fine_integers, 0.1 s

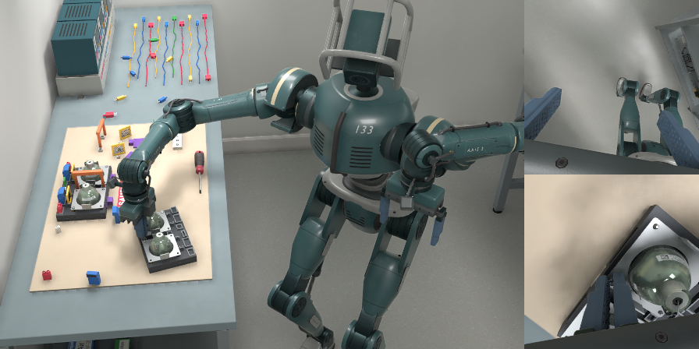R 520 -374 50, 0 0 -100, -96 -26 0, 6. L 365 316 323, 0 0 -100, 0 -100 0, 110. Base. Camera 1443 740 1339, -63 -48 -61, -60 80 -1
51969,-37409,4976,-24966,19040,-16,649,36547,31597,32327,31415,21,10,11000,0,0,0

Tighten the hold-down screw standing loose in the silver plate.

51964,-37406,4978,-24253,19944,-17,0,36549,31595,32356,31416,22,10,11000,3,-9,0
